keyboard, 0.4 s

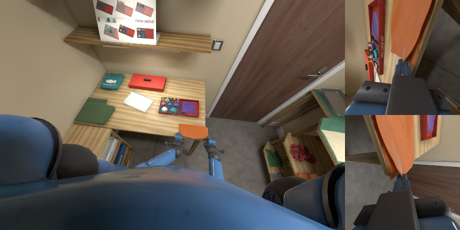R 291 907 312, 10 62 78, 8 -79 61, 2. L 51 906 347, 10 61 79, -9 79 -60, 2. Base. Camera 936, 0 86 51, 100 0 0

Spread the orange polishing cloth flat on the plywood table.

R> a1 f8 s7 i2 x2 L> f8 s6 i2 x2
